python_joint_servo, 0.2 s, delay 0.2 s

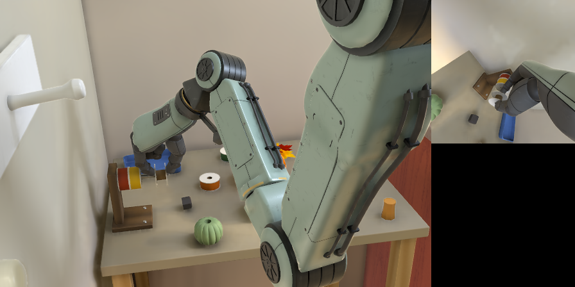R joints 13 15 112 31 -94 -74, 630 -22 127, 38 -18 -91, 44 90 0, 8, tips 19 37 149, 21 76 151, 8 52 90, -13 48 80. Torso joints 531. Camera -188 354 613, 76 -48 -44, -55 -83 -5
arm.servo_j([0.227, 0.259, 1.962, 0.538, -1.639, -1.288])
arm.gripper.move(0.008)
arm.move_thumb(0.019, 0.037, 0.149)
arm.move_index(0.021, 0.076, 0.151)
arm.move_middle(0.008, 0.052, 0.090)
arm.move_ring(-0.013, 0.048, 0.080)
torso.move(0.531)

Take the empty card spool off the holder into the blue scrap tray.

arm.servo_j([0.230, 0.259, 1.962, 0.539, -1.639, -1.290])
arm.gripper.move(0.000)
arm.move_thumb(0.020, 0.046, 0.147)
arm.move_index(0.022, 0.068, 0.148)
arm.move_middle(0.009, 0.052, 0.085)
arm.move_ring(-0.013, 0.049, 0.075)
